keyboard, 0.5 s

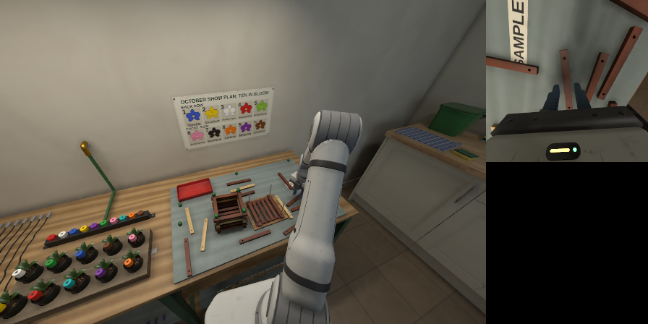R 295 676 578, 0 100 0, 62 0 -79, 29. Camera 726, 0 62 79, 100 0 0

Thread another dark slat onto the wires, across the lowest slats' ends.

> f20
